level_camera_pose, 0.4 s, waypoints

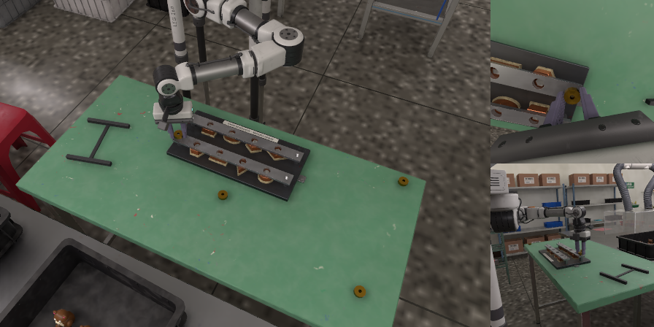R -210 957 798, 1 100 0, -100 1 -6, 28. Base. Camera 1023, 0 81 58, 100 0 0
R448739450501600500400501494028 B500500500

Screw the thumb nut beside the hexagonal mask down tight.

R448739450499600500435500576000
